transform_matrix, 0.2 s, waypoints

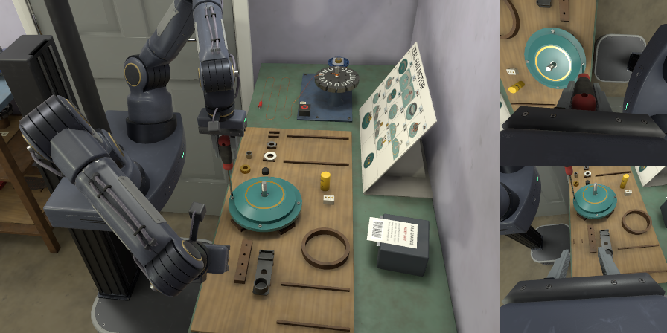R 389 -419 213, 1 71 -71, 100 -2 0, 50. L 361 -103 208, 0 0 -100, -100 5 0, 31. Base. Camera 605 -986 958, -15 74 -66, 99 15 -6
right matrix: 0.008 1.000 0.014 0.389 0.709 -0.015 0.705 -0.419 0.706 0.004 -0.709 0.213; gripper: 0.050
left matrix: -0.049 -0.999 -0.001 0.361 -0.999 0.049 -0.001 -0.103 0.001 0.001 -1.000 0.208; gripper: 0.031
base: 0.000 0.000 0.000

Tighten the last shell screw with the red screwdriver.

right matrix: 0.009 1.000 0.013 0.389 0.708 -0.015 0.706 -0.419 0.706 0.002 -0.708 0.212
left matrix: 0.431 -0.902 -0.001 0.360 -0.902 -0.431 0.000 -0.103 0.000 0.001 -1.000 0.208; gripper: 0.000
